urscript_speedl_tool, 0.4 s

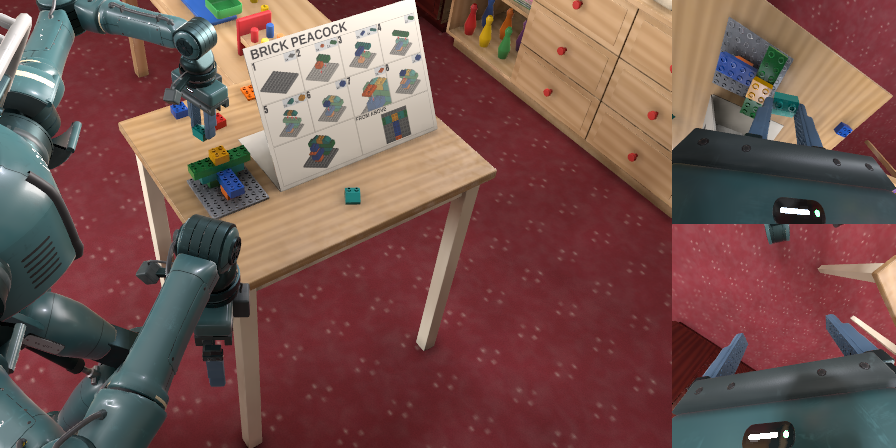R -114 864 564, 0 100 0, -6 0 100, 110. L -214 952 1126, -1 100 0, -76 -1 65, 31. Base. Camera 1077, 4 74 68, 100 -6 0

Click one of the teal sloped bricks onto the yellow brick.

speedl(in_tool([0.000, 0.000, 0.000, 0.00, 0.00, 0.00]), a=5) # right
rq_move(0) # right
speedl(in_tool([-0.077, -0.102, 0.019, -0.01, 0.00, 0.66]), a=5) # left
rq_move(254) # left
set_base([0.000, 0.000, 0.000])
